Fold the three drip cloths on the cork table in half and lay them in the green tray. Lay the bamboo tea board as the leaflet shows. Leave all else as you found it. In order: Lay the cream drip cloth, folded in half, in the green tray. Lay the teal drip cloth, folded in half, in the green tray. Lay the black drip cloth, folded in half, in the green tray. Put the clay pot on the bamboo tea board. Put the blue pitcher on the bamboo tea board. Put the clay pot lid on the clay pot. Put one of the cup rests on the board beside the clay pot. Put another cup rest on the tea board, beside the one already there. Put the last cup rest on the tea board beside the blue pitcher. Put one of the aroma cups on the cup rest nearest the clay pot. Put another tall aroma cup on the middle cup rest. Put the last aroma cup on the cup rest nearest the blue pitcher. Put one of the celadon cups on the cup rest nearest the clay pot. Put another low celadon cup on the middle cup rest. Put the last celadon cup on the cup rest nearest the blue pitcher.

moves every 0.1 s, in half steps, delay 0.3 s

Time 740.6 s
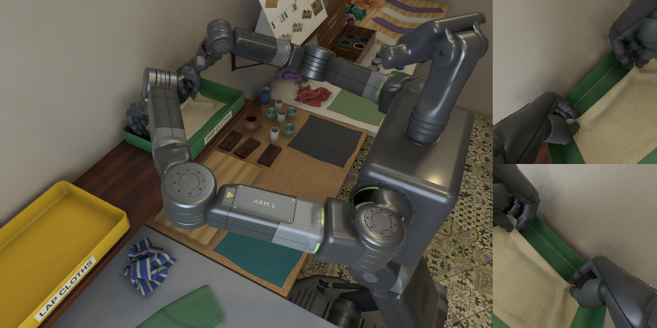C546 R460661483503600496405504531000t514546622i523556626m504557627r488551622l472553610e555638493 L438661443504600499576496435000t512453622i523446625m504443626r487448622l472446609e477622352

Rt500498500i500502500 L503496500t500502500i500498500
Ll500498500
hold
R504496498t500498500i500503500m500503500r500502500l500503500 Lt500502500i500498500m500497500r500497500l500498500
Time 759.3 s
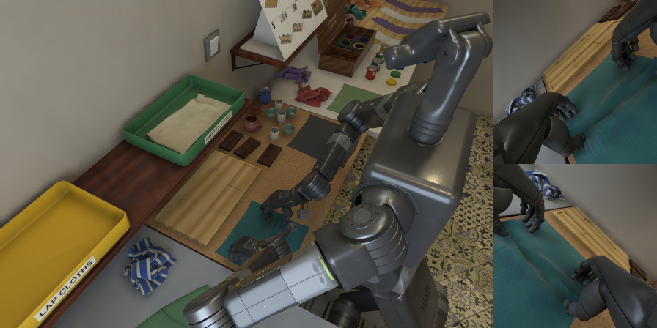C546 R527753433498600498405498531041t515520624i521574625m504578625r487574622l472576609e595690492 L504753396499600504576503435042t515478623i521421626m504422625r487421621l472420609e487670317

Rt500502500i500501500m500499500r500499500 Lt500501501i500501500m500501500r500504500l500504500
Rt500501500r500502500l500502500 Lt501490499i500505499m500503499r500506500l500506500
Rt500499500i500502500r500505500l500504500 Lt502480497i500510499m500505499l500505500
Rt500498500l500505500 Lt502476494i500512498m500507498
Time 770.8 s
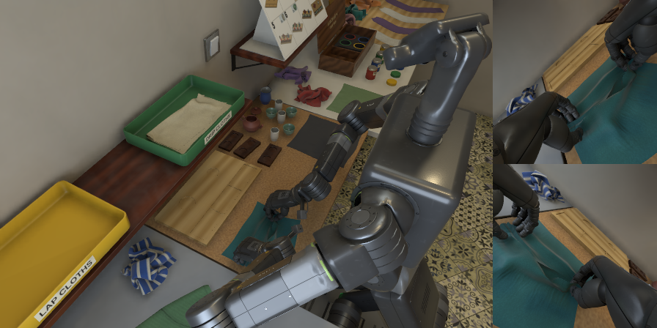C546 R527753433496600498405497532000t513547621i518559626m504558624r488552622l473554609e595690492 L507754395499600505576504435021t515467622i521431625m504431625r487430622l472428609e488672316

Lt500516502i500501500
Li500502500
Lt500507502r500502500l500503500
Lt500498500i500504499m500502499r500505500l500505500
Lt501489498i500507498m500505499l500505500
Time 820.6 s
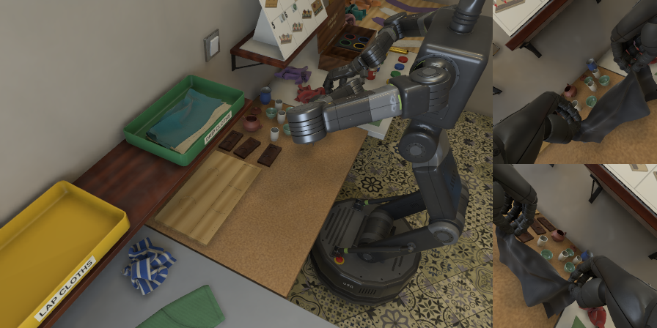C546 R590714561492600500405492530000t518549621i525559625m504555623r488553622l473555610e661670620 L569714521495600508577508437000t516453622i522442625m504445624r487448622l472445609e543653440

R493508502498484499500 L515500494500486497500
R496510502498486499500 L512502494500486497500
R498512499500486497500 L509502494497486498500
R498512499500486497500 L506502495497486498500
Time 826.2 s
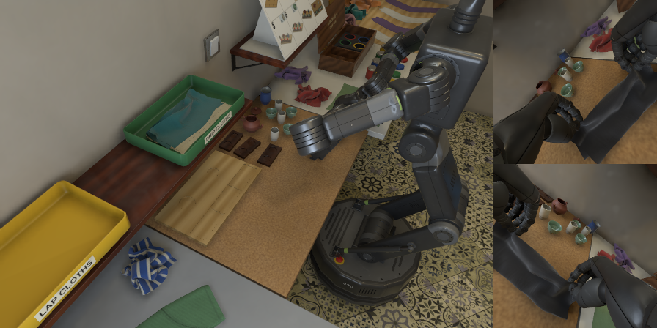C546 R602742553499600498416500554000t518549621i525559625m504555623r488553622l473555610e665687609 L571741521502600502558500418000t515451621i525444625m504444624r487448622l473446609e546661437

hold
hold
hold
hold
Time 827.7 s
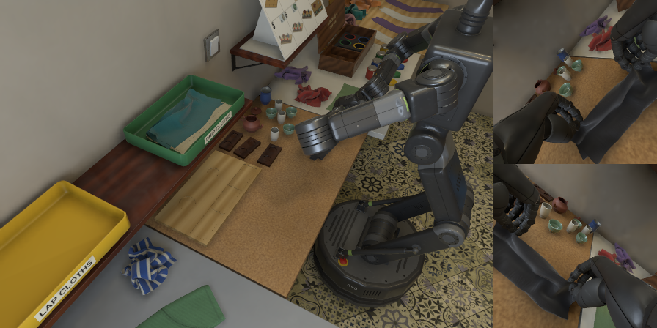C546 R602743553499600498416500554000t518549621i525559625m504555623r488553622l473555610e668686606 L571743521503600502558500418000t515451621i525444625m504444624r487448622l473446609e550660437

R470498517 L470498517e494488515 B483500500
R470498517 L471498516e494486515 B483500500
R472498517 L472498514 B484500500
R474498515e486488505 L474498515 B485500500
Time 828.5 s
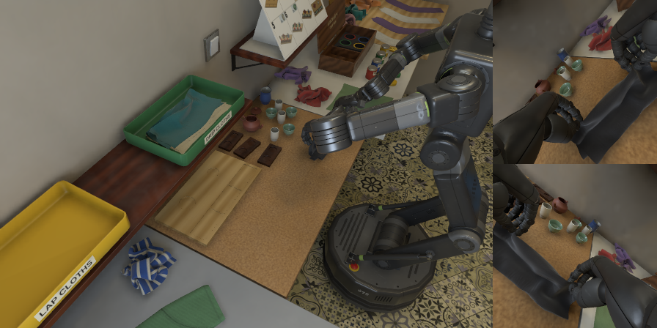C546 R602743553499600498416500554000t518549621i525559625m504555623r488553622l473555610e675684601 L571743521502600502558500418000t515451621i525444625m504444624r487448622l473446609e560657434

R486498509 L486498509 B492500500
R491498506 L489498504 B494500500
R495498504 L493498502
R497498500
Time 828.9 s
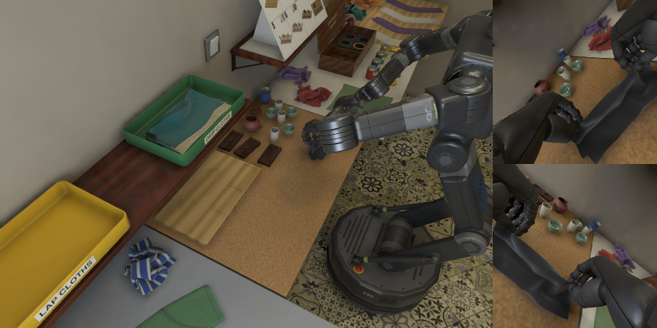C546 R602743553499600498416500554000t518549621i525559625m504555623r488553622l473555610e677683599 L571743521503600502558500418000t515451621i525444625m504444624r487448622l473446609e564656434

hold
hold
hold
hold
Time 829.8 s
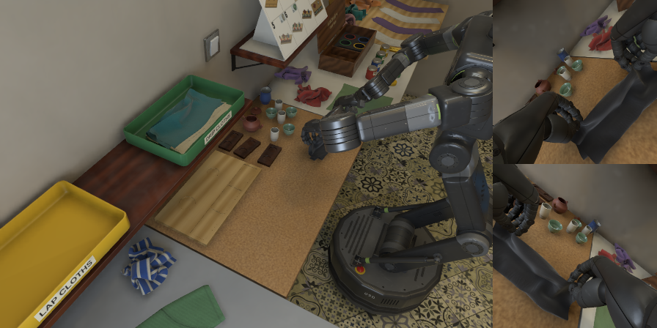C546 R602743553499600498416500554000t518549621i525559625m504555623r488553622l473555610e678682598 L571743521502600502558500418000t515451621i525444625m504444624r487448622l473446609e565655433

R520504490500496503500 L520506490
R517504490503496502500 L520506490503496502500
R517504490502494501500 L520506490503496502500
R517504490500494503500 L520508490503494502500
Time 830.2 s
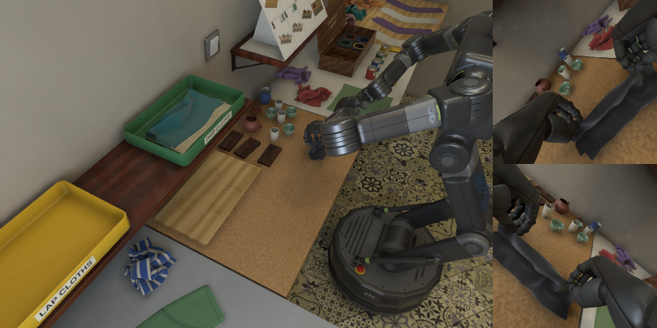C546 R604743552498600498415499552000t518549621i525559625m504555623r488553622l473555610e680683598 L573744520502600503560501420000t515451621i525444625m504444624r487448622l473446609e565657432

R519504492500496503500 L520508490
R520506490500496503500 L520508490502496501500
R518506489502496501500 L517508490502496501500
R517508490502496501500 L517510490502496501500
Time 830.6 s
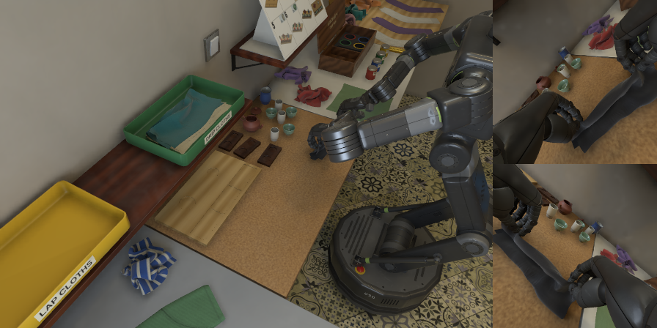C546 R607745550496600499413497549000t518549621i525559625m504555623r488553622l473555610e682683598 L577745518500600504562503422000t515451621i525444625m504444624r487448622l473446609e567661430

R517506490 L517510490500496503500
R517506490500498503500 L517510490500496503500e506512499
R517508490502496504500 L517510490502496501500e504510501
R517508490 L516512489502498501500
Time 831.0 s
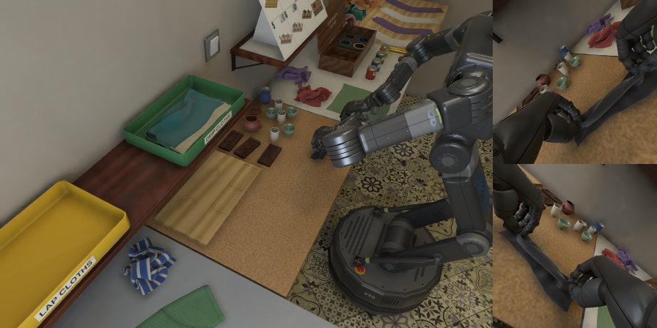C546 R611746549495600500412496547000t518549621i525559625m504555623r488553622l473555610e684685598 L580747516499600505564505424000t515451621i525444625m504444624r487448622l473446609e568664429

R516508492502496501500 L514512491502498501500
R513504492 L512508491502498501500
R510506493e502500501 L509506494502498501500
R506504495e499498502 L508506496502498501500
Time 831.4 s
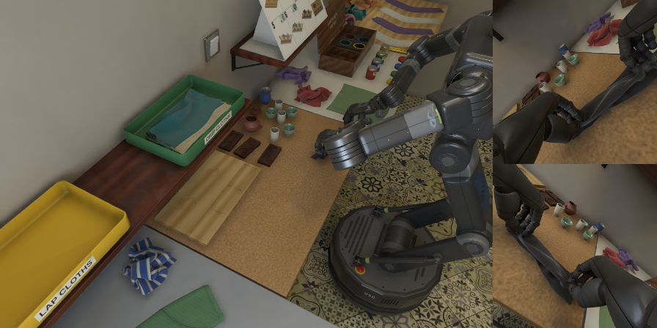C546 R614748547493600501411494545000t518549621i525559625m504555623r488553622l473555610e687686598 L583750514498600506566506425000t515451621i525444625m504444624r487448622l473446609e569667429

R502500497500500503500
hold
hold
R502500501
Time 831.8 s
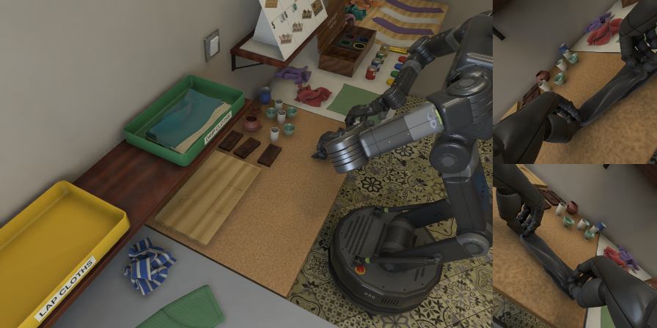C546 R616749546493600501410493544000t518549621i525559625m504555623r488553622l473555610e687686597 L585751513497600507567507426000t515451621i525444625m504444624r487448622l473446609e571669428

hold
R499496502501498498500 L498494499
R496488502 L497486500498498499500
R491476506498496499500 L493476502498496499500
R488468509498494499500 L491464506498494499500
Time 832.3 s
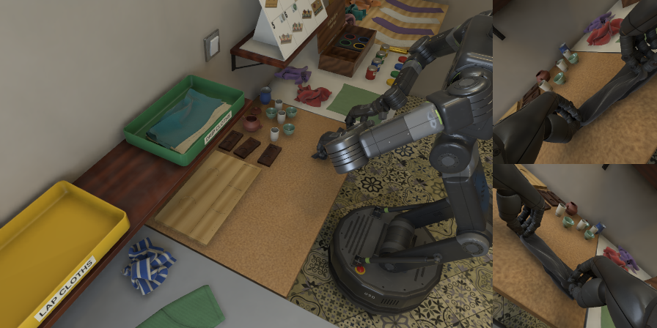C546 R616749546492600501411493544000t518549621i525559625m504555623r488553622l473555610e688686597 L585751513497600507567507426000t515451621i525444625m504444624r487448622l473446609e571669428

R483464512498492499500 L488458506498492499500
R483462512500492497500 L486456505498492499500
R480462513500492497500 L485458506498492499500e488474506
R480464510498492499500 L485460506498492499500
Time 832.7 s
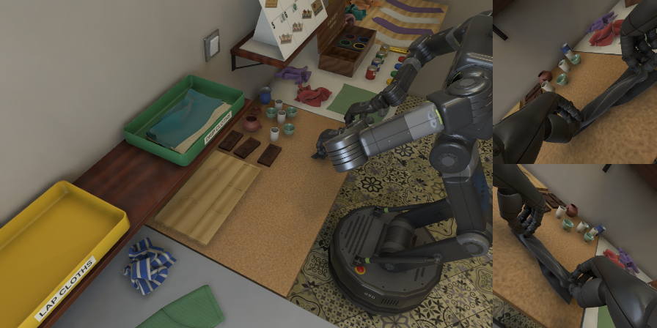C546 R614745547493600500409494542000t518549621i525559625m504555623r488553622l473555610e687684599 L584748514498600506569506428000t515451621i525444625m504444624r487448622l473446609e570667428

R479466512498492499500 L486460509498492499500
R479468514500492497500e485472516 L487462508498492499500
R478466513e484472515 L487462508498494499500
R478466513500496500500 L487462508
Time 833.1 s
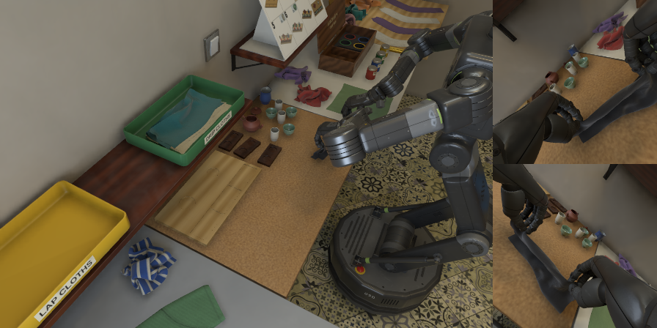C546 R610739549495600499407495537000t518549621i525559625m504555623r488553622l473555610e685679602 L581739515498600505573505431000t515451621i525444625m504444624r487448622l473446609e568663429

R475466514 L483460510
R474466515 L484462508
R475466514 L484462508
R474466515 L483462510e492474504
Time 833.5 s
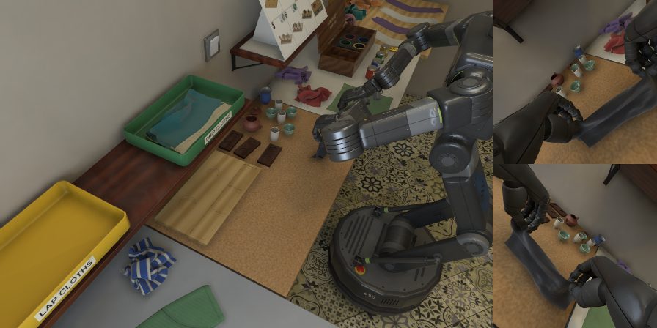C546 R606732552496600499406496533000t518549621i525559625m504555623r488553622l473555610e683674605 L578732517499600504575503434000t515451621i525444625m504444624r487448622l473446609e566659430

R474468515 L482464511e492472504
R471468516 L483466510e494474505
R470468517 L482466511
R470474517 L480470510
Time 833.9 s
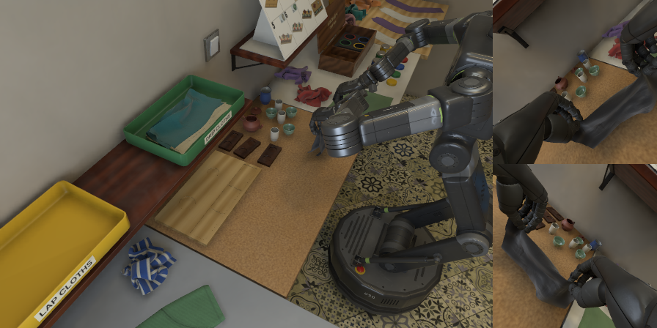C546 R601726555496600499405496532000t518549621i525559625m504555623r488553622l473555610e680671606 L574725519499600504575503434000t515451621i525444625m504444624r487448622l473446609e565654430

R470476517 L479472512
R467480518 L479476512
R468484519 L478480513
R468488519e482484501 L476484515
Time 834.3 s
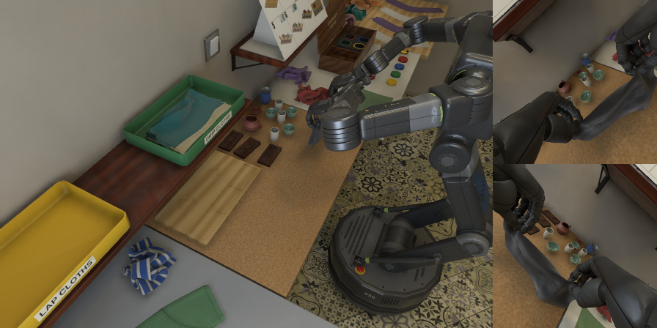C546 R595721558496600499405497532000t518549621i525559625m504555623r488553622l473555610e677668607 L570719521499600504575503434000t515451621i525444625m504444624r487448622l473446609e564650430

R470492517 L476488515
R471496516 L478492513
R478496513 L480494510
R483496510 L484496508
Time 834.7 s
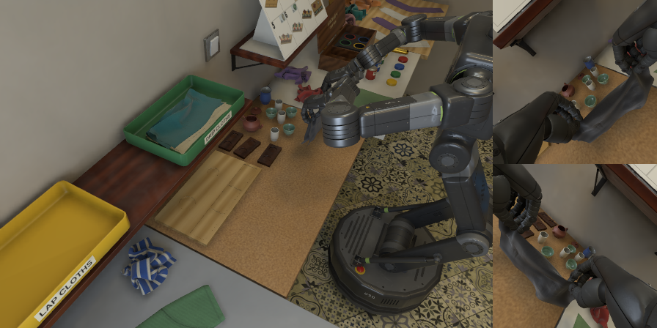C546 R588718562496600499405496532000t518549621i525559625m504555623r488553622l473555610e674665607 L566715524499600504575503434000t515451621i525444625m504444624r487448622l473446609e563647431

R491498506 L491496506
R496498502
hold
hold
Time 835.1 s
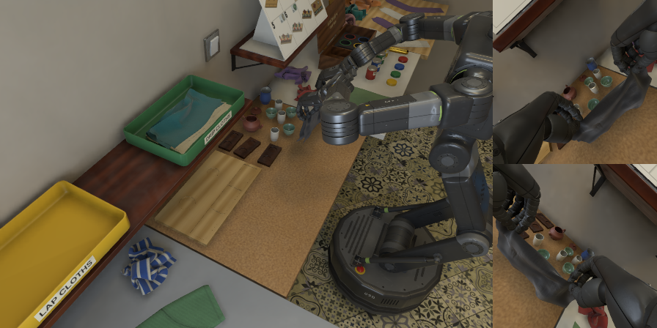C546 R583717565496600499405497532000t518549621i525559625m504555623r488553622l473555610e671664606 L561715526499600504575503434000t515451621i525444625m504444624r487448622l473446609e563646433

hold
hold
L502500497
hold
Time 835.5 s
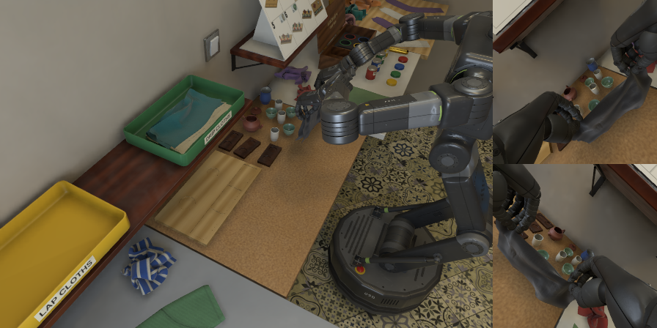C546 R582717566496600499405496532000t518549621i525559625m504555623r488553622l473555610e671664606 L561714527499600504575503434000t515451621i525444625m504444624r487448622l473446609e563646433

L504498498
hold
hold
hold
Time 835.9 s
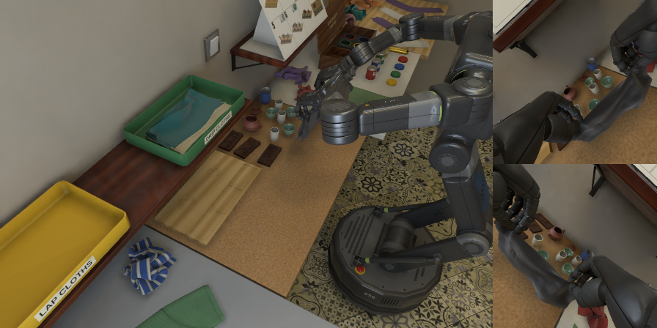C546 R582717566496600499405496532000t518549621i525559625m504555623r488553622l473555610e671664606 L561715526499600504575503434000t515451621i525444625m504444624r487448622l473446609e563646433

hold
R503502500 L501502498e499494502
R504506498 L502508497
R505512496 L504514498
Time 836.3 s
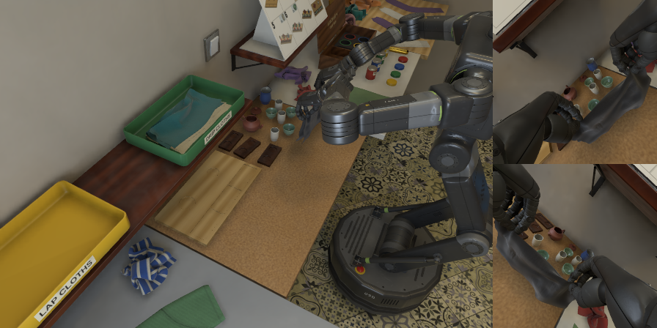C546 R582717565496600499405496532000t518549621i525559625m504555623r488553622l473555610e671664606 L561714526499600504575503434000t515451621i525444625m504444624r487448622l473446609e563646433

R506516495 L505518496
R509518494 L505520496
R509518494 L506520495
R509516494 L507520498
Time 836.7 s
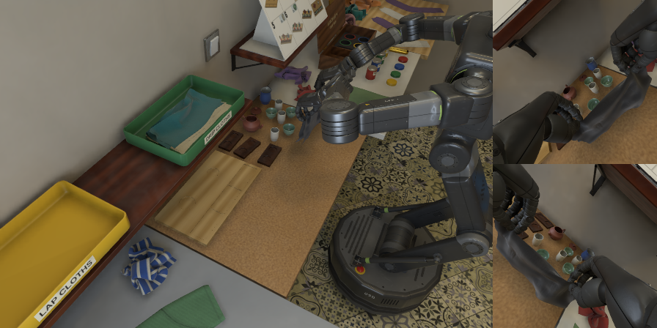C546 R583719565496600499405496532000t518549621i525559625m504555623r488553622l473555610e671665606 L561716526499600504575503434000t515451621i525444625m504444624r487448622l473446609e563646433

R509516494 L507518498
R510516493 L508520496
R512516494 L506520495
R510516493 L506520495
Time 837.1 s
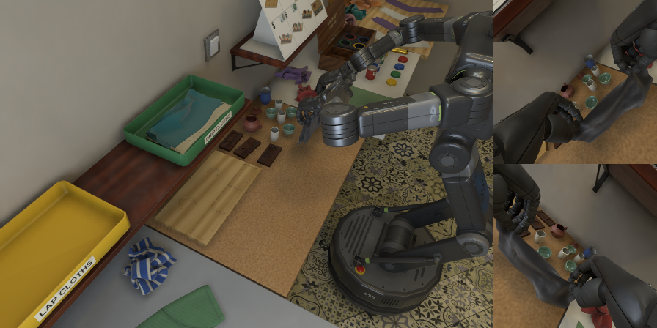C546 R584723564496600499405496532000t518549621i525559625m504555623r488553622l473555610e672667606 L562720526499600504575503434000t515451621i525444625m504444624r487448622l473446609e563649433

R511514496 L506520495
R510514493 L508520496
R512514494 L508518496
R513514492 L509518494
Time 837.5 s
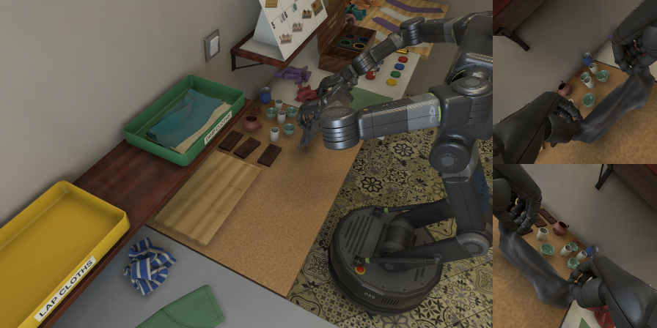C546 R586726564496600499405496532000t518549621i525559625m504555623r488553622l473555610e674669605 L563725525499600504575503434000t515451621i525444625m504444624r487448622l473446609e564652433

R513512492 L509518494e502508501
R514510491 L509518494e502506501
R514510491 L509516494
R516508492 L512516491
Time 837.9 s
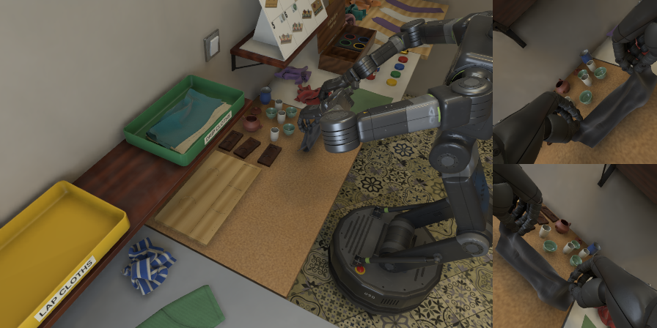C546 R588729562496600499405496532000t518549621i525559625m504555623r488553622l473555610e675671605 L565729525499600504575503434000t515451621i525444625m504444624r487448622l473446609e565655433

R517508490 L513514492
R517506490 L514514491
R518506489 L516512492
R518504489 L518512489
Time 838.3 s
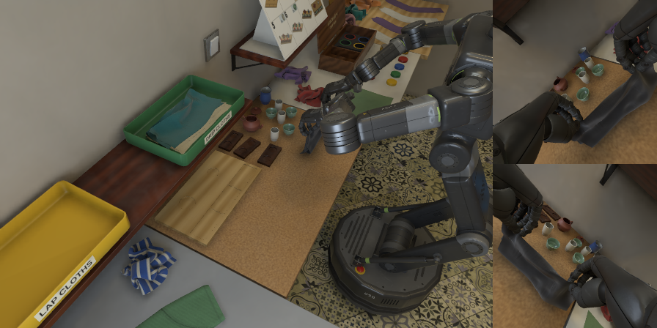C546 R590732561496600499405496532000t518549621i525559625m504555623r488553622l473555610e676672604 L566732523499600504575503434000t515451621i525444625m504444624r487448622l473446609e565657433

R521504488e506500502 L518510489
R518502489 L516508489
R517500490 L514506491
R513500492 L513504492
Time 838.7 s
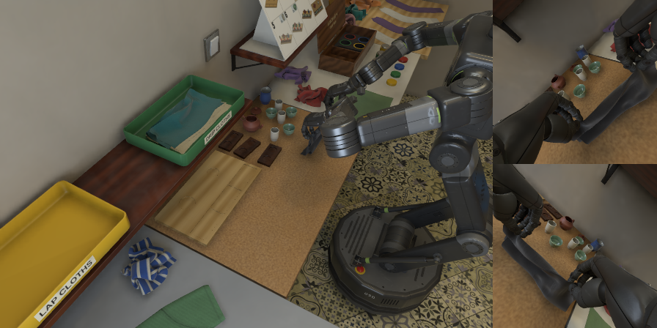C546 R594733559496600499405496532000t518549621i525559625m504555623r488553622l473555610e678673604 L569735522499600504575503434000t515451621i525444625m504444624r487448622l473446609e566659433

R512500494 L509502494
L505500496
hold
R501498498
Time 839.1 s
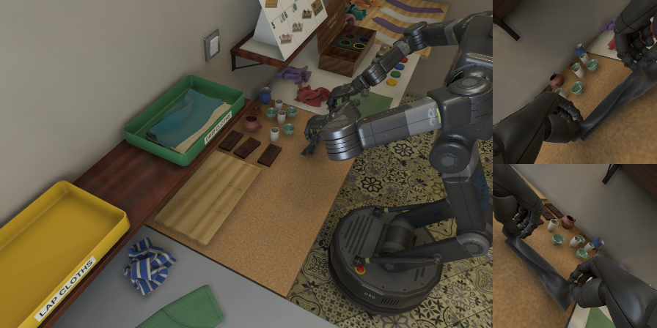C546 R597734557496600499405496532000t518549621i525559625m504555623r488553622l473555610e679674604 L572737520499600504575503434000t515451621i525444625m504444624r487448622l473446609e567661432

hold
hold
hold
hold
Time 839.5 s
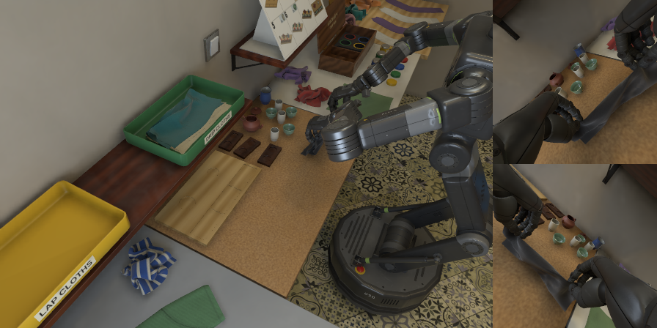C546 R598734557496600499405496532000t518549621i525559625m504555623r488553622l473555610e680674604 L572737520499600504575503434000t515451621i525444625m504444624r487448622l473446609e567661431

R505498496 L505500496
R509500494 L509500494
R514500491 L516504492
R518502489 L520504490
R520502487 L521508488e502506497
R520504490 L520508487e501504498
R518504489 L518508489
